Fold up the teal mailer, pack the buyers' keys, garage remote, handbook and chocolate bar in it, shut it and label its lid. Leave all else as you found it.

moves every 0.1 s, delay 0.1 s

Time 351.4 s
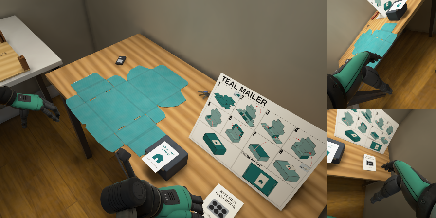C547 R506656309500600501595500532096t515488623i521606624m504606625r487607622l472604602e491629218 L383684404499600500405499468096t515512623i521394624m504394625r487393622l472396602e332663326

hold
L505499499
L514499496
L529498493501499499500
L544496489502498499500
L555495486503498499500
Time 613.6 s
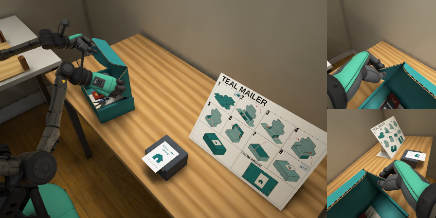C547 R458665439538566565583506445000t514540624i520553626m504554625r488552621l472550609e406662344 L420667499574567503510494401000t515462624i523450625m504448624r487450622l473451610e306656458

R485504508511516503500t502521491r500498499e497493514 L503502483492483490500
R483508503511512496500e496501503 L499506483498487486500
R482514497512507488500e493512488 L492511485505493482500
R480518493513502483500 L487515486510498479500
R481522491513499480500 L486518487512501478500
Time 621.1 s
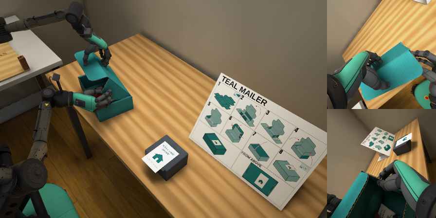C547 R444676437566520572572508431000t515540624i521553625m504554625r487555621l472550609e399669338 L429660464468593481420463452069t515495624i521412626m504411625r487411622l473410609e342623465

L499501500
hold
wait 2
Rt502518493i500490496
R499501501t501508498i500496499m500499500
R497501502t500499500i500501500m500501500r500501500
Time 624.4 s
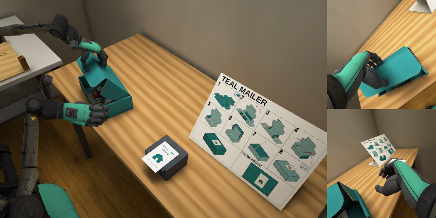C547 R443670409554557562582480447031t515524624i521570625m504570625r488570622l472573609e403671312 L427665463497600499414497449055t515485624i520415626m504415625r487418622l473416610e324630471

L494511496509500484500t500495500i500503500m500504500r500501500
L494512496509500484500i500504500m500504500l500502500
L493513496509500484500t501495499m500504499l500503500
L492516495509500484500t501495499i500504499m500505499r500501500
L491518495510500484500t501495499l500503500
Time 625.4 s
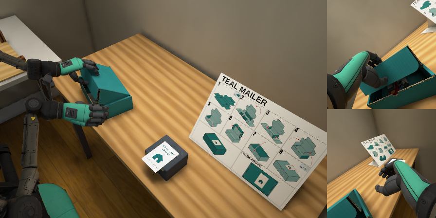C547 R443670409554556562582480447031t515524624i521570625m504570625r488570622l472573609e403671312 L421677460547584528428554457044t515479624i520420625m504420625r487420622l473423609e302642469

L494521496508500488500t501496500i500503500m500504500r500501500l500501500
L496517497506500491500
L498512498504500493500
L499507499
Lt501494500m500504500r500502500l500501500
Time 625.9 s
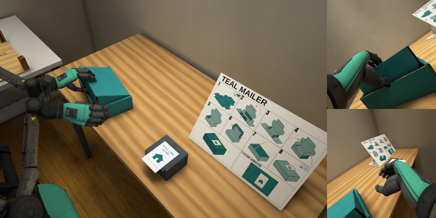C547 R443670409554557562582480447031t515524624i521570625m504570625r488570622l472573609e403671312 L419684458561570537439571465044t515480624i520421626m504421625r487421622l473423609e297649464

hold
hold
hold
L501501500499500502500t501497500i500501500m500502500
L500500500497500504500t500500499i500499500m500500499r500499500
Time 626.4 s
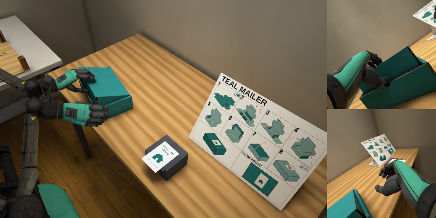C547 R443670409554557562582480447031t515524624i521570625m504570625r488570622l472573609e403671312 L418685458561570537440572465043t515479625i520421626m504421626r487422622l473424609e297650463

L499499499495500508500t500501500m500499500l500499500
L497498499494500511500t500501500i500498500m500498500r500498500l500498500
L497497498493500513500t500501500i500498500m500498500r500498500l500497500e504487509
L496498497492500514500t500503500i500498500m500498500r500497500l500496500
L495498497492500514500t500511500i500493500m500493500r500492500l500490500
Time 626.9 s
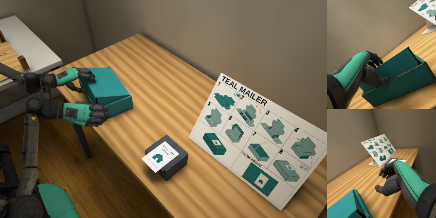C547 R443670409554557562582480447031t515524624i521570625m504570625r488570622l472573609e403671312 L417684457547583529428555458051t514482624i520416626m504416626r487418622l473421609e298645467

L495500497492500514500t501515500i500488499m500489499r501487499l500486499
L496501498492500514500i501488499m500489499
L497502498491500514500i501491499r500495499
L497504498492500513500m501497500r500502500
L497508498492500513500i500499500
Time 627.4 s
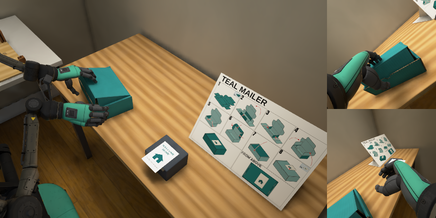C547 R443670409554556562582480447031t515524624i521570625m504570625r488570622l472573609e403671312 L414685455528594517419533452080t515497625i521401625m504402625r488406621l473408608e301641469

L498510499494500511500i500502500m501502500
L499511499495500508500i500505501m500504500r500503500
L499512499497500505500i500506501m500505501r500501500
L499512499497500504500i500505501m500506501
L499510499498500503500i500504500m500506501r500499500
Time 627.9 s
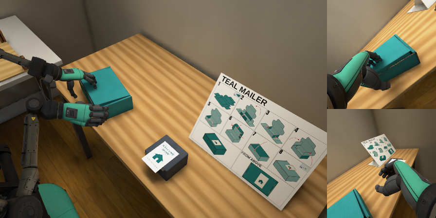C547 R443670409554557562582480447031t515524624i521570625m504570625r488570622l472573609e403671312 L413691454514599509415516450078t515497624i521406625m504403625r488409621l473408608e305641469

L499507500499500502500m500506500
L499504500499500502500m500506500
Li500501500
hold
Lm500504501
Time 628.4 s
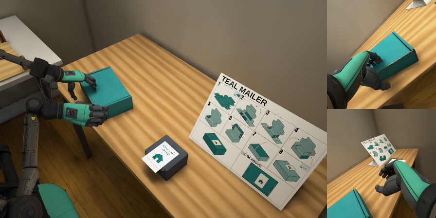C547 R443670409554557562582480447031t515524624i521570625m504570625r488570622l472573609e403671312 L412692454512599507415514450074t515497624i521409625m504407625r488409621l473408608e306642469

hold
L500497500m500504501e501496503
L500490500
L498479503500501500500m500503500
L495469508500502499500m500499500
L489469518501505499500m500499499
L483475529501508498500
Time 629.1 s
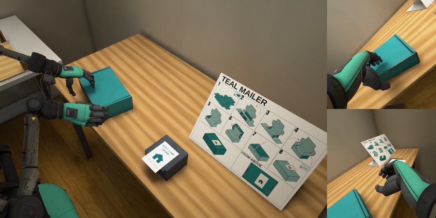C547 R443670409554557562582480447031t515524624i521570625m504570625r488570622l472573609e403671312 L412685455512599507414514451072t515497624i521409625m504410626r488409621l473408608e304638471

L476484538500511497500
L473489544500513497500
L471492547500514497500
L471492548501514497500
L471492547501514497500
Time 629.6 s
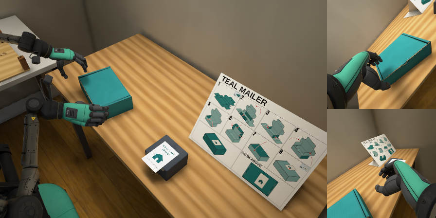C547 R443670409554557562582480447031t515524624i521570625m504570625r488570622l472573609e403671312 L399677476518598505406519471073t515497624i521409625m504409625r488409621l473408608e281621473

L472492547500514497500
L472492547500513497500
L473492545501512497500
L478493537501511497500
L485495526500509497500
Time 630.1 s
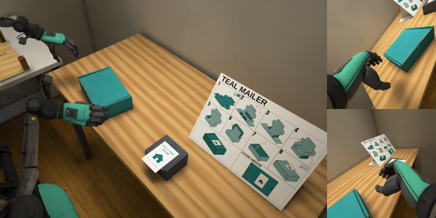C547 R443670409554557562582480447031t515524624i521570625m504570625r488570622l472573609e403671312 L386673498523597502403523490073t515497624i521409625m504409625r488409621l473408608e273614471

L491497514500506498500
L496499506
hold
hold
hold
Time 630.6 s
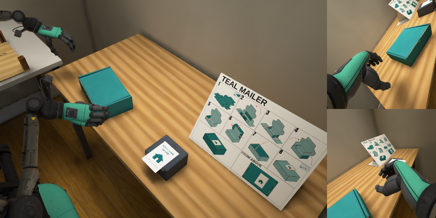C547 R443670409554557562582480447031t515524624i521570625m504570625r488570622l472573609e403671312 L382671505526597501403526499073t515497624i521409625m504409625r488409621l473408608e273614471

hold
R503500492497497498500
R506500482493494496500
R514501468488489492500
R523502459484485489500e524468438
R533502455481482488500e528452431
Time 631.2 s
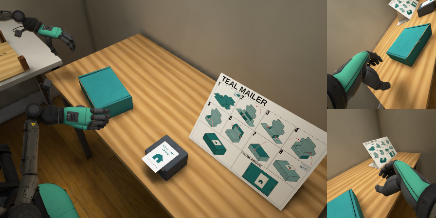C547 R447671400552560561585467459031t515524624i521570625m504570625r488570622l472573609e409664295 L382672505526597501404526499073t515497624i521409625m504409625r488409621l473408608e273614471

R539502455479481487500e524442434
R541502455480482488500e517435439
R538502452482484489500e511430446
R532500447484485490500
R523501443484486490500
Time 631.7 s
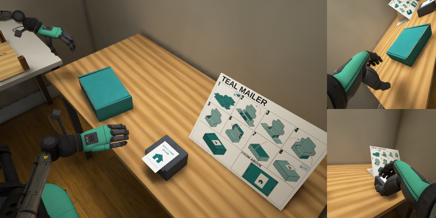C547 R464672380548568555583444497031t515524624i521570625m504570625r488570622l472573609e417639270 L382671505526597501403526499073t515497624i521409625m504409625r488409621l473408608e273614471

R512501441485486490500
R502502440485486490500
R493502443484486490500
R488501450485487490500
R495503469488489491500
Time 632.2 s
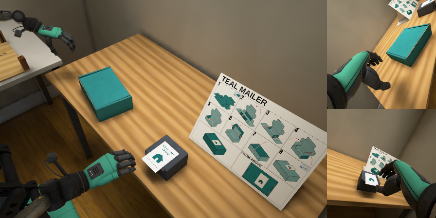C547 R468672351548574547568435533031t515524624i521570625m504570625r488570622l472573609e413599258 L382671505526597501403526499073t515497624i521409625m504409625r488409621l473408608e273614471

R507505491493492492500
R524506513498495493500
R533506526501498495500
R531504527502500496500
R521502520502501498500
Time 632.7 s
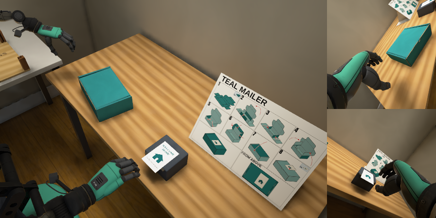C547 R474675348551573546554431548031t515524624i521570625m504570625r488570622l472573609e414600258 L382671505526597501403526499073t515497624i521409625m504409625r488409621l473408608e273614471

R510500510
R503499503501500499500
hold
R500500500
hold
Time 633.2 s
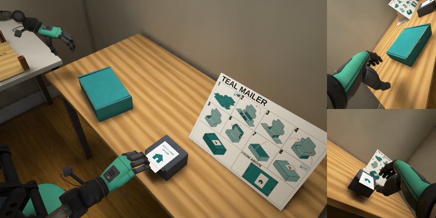C547 R480675353553570547553429547031t515524624i521570625m504570625r488570622l472573609e415608258 L382671505526597501403526499073t515497624i521409625m504409625r488409621l473408608e273614471

R501502502501500499500
R502507503502500498500
R505516506503500497500
R508524510504500495500
R510530513506501494500
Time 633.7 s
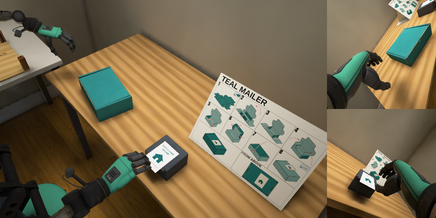C547 R481678355555568549551427545031t515524624i521570625m504570625r488570622l472573609e415614259 L382671505526597501403526499073t515497624i521409625m504409625r488409621l473408608e273614471

R510531515506501494500
R510526515505500495500
R511518514503500496500
R511511512502500498500
R511505511
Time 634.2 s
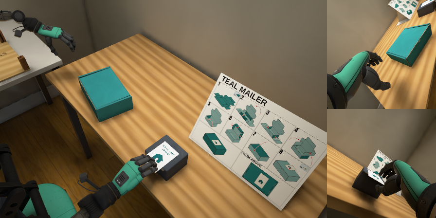C547 R487692362561558554544418538031t515524624i521570625m504570625r488570622l472573609e414638267 L382671505526597501403526499073t515497624i521409625m504409625r488409621l473408608e273614471

R509502508
R507500506
R504500503
hold
hold
